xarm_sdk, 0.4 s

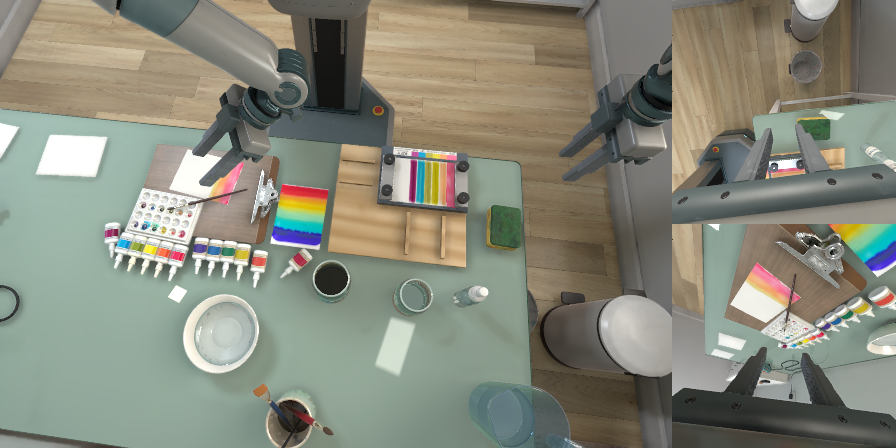R 568 -161 154, 33 -69 -64, 90 43 0, 60. L 496 544 178, 0 0 -100, 100 4 0, 40. Base. Camera 863 145 770, -31 -5 -95, -12 99 -1
right.set_servo_cartesian([567.9, -160.7, 154.2, 179.6, 50.0, 115.3])
right.set_gripper_position(396)
left.set_servo_cartesian([495.8, 543.7, 177.6, -179.9, 0.2, 92.0])
left.set_gripper_position(266)
base.move(0.0, 0.0, 0.0)

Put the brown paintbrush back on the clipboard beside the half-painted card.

right.set_servo_cartesian([567.2, -160.1, 157.2, 179.7, 50.1, 115.3])
left.set_servo_cartesian([495.9, 543.7, 177.5, -179.9, 0.2, 92.0])
